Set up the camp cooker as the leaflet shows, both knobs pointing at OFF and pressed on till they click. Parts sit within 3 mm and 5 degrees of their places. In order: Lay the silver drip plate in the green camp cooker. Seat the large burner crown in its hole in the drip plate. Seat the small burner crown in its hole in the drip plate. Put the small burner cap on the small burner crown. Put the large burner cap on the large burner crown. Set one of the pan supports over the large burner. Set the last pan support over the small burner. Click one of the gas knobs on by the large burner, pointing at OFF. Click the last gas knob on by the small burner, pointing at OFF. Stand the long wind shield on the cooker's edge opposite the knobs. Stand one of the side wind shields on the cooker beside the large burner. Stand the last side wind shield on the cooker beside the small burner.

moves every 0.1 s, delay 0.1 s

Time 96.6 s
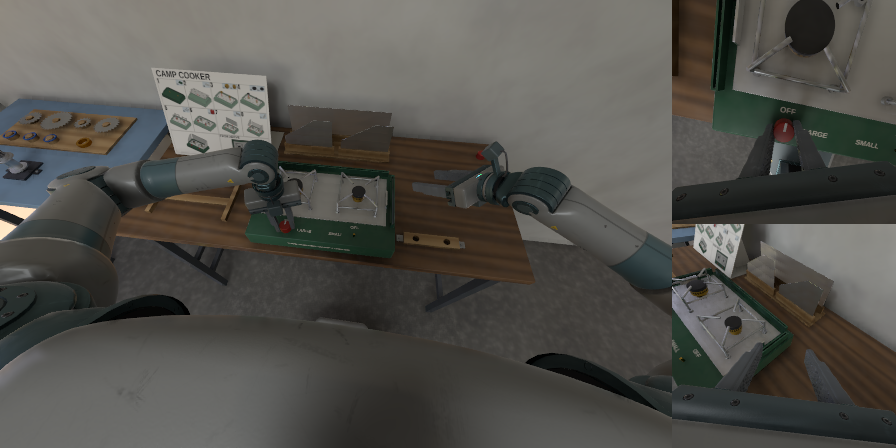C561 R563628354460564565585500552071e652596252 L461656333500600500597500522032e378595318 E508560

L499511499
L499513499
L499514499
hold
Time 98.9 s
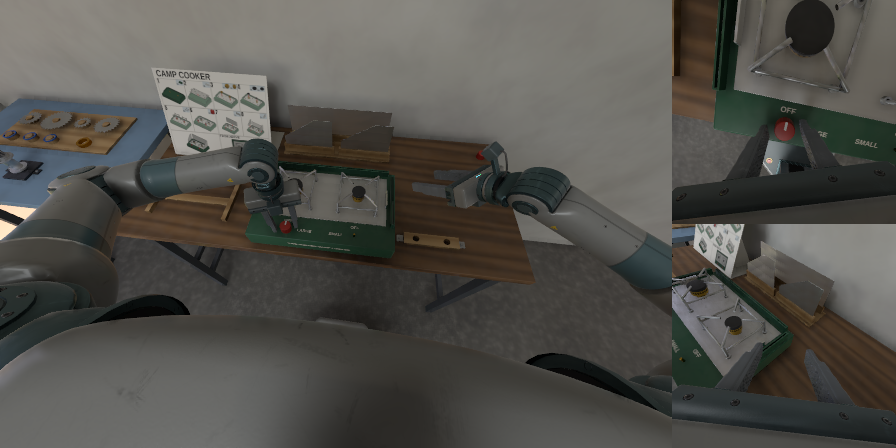C561 R563628354460564565585500552071e652596252 L461653333500600500597500522052e378594319 E508560

L495448511507506501500e499469515
L493445521511510502500e496455518
L492451528514512503500e493456515
L492463532515513502500e493465508
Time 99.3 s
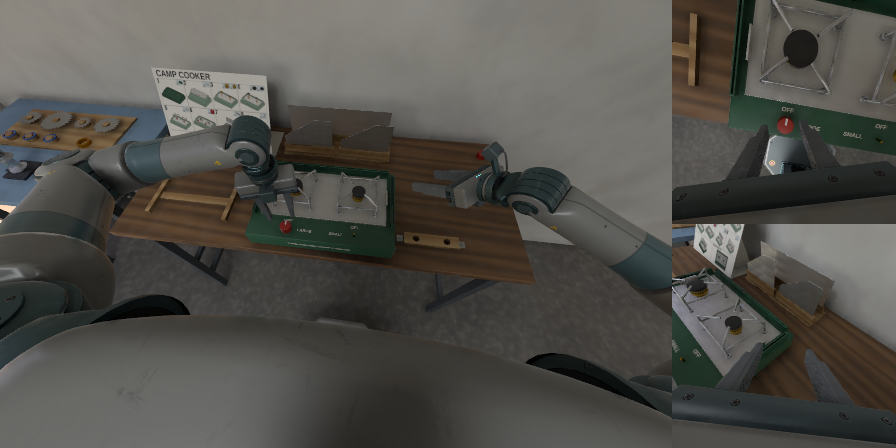C561 R563628354460564565585500552071e652596253 L460637337499600508599499516052e377582324 E508560

L492476535516513502500e491478501
L492486537517514501500
L492491538518514500500
L492495538518515500500
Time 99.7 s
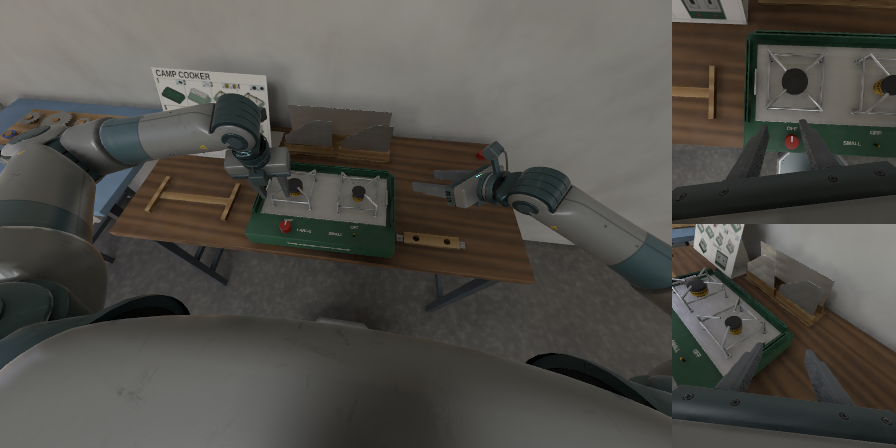C561 R563628354460564565585500552071e652596253 L458629350501596527600499499052e374576324 E508560

L492497537518515499500
L491498535519515498500e477505476
L491499532519515497500
L491498529518514497500
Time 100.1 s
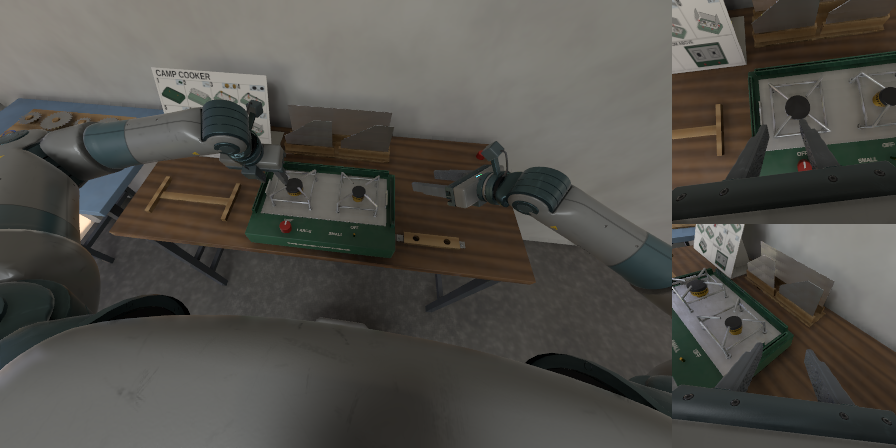C561 R563628354460564565585500552071e652596253 L456629360507591542599499485052e367577317 E508560

L491498525518514496500
L492498522518515495500
L492498519519515494500
L493497515519516494500
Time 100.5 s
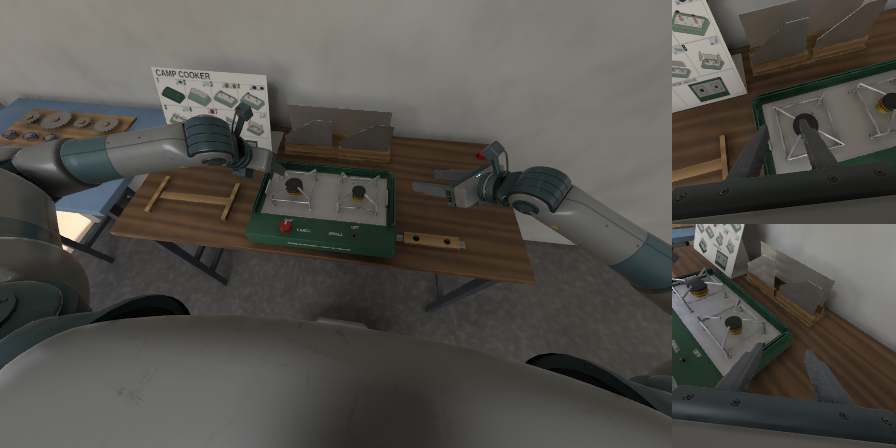C561 R563628354460564565585500552071e652596253 L454629368519581556595499470052e358577307 E508560

L493496511518515494500
L495496507515513494500
L496497504511510495500
L498498501507506497500
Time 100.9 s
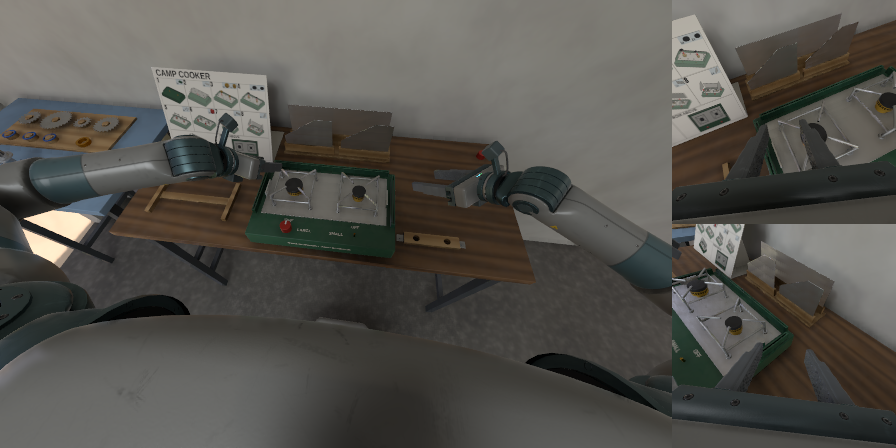C561 R563627354460564565585500552071e652596253 L452628372533568566590500456052e350575296 E508560

hold
hold
hold
hold
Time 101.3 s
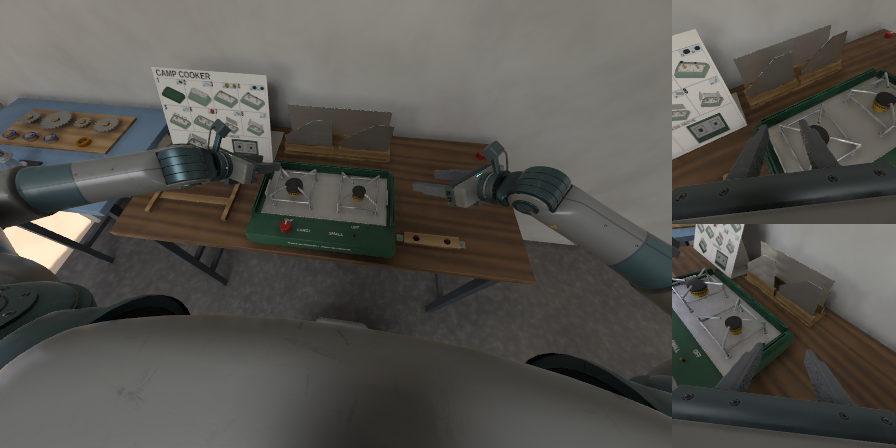C561 R563628354460564565585500552071e652596253 L451628373537564567588500452052e349575294 E508560

hold
B500497507
B500492518
B501485532
B501480544
